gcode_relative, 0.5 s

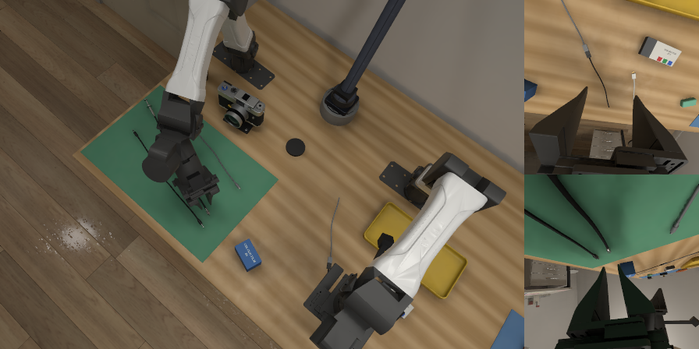R 449 -75 45, 21 65 -73, -94 33 3, 20. L 399 297 108, -6 2 -100, 0 100 2, 75. Camera 612 180 911, -33 -21 -92, -65 76 5

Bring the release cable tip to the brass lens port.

T1 G91 G1 X2.4 Y6.3 Z-27.8 A0.0 B0.0 C-0.1 S20.2
